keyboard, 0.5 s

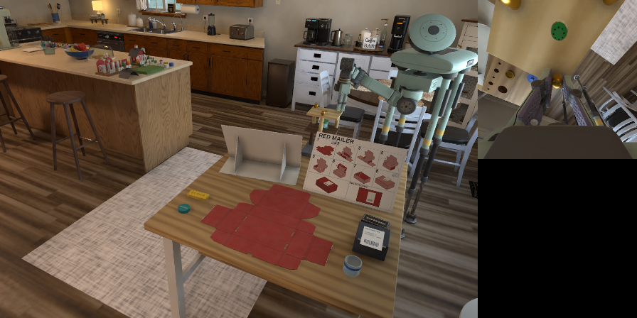R 596 632 1813, 0 100 0, -6 0 100, 20. Base. Camera 927, 1 48 88, 100 -2 0

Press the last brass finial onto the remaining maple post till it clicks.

> f5 s1 x10
